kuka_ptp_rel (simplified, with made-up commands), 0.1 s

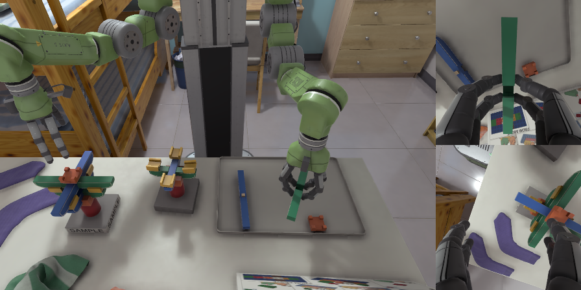R joints 35 -6 86 34 118 150 60, 448 -455 226, 0 0 -100, 92 39 0, 126, tips 18 -74 147, 18 74 147, -18 74 147, -18 -74 147. L joints -1 10 44 55 135 129 17, 593 178 129, 10 -2 -99, 48 88 3, 13, tips 19 14 145, 18 -15 145, -18 -14 145, -18 15 145. Torso joints 727. Base. Camera 1000 -44 688, -73 3 -69, 6 100 -3

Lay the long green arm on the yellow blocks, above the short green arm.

L: PTP_REL {A1 -1.90, A2 -0.63, A3 1.46, A4 -0.29, A5 -1.22, A6 1.45, A7 -2.87}
L: GRIP(0.0)
